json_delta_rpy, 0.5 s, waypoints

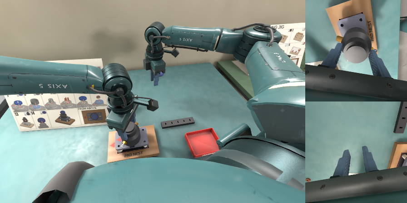R 499 -280 153, 1 0 -100, -99 12 -1, 28. L 333 -79 141, 1 1 -100, -67 74 0, 60. Base. Head -30 48. Camera 98 -39 527, 58 -33 -74, -50 -87 0

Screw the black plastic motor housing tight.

{"left": {"position": {"x": 0.0, "y": 0.0, "z": 0.1}, "rotation": {"roll": -0.2, "pitch": -0.3, "yaw": 5.6}, "grip": 0.38}, "base": {"forward": -0.1, "left": 0.2, "turn_left": 0.0}}
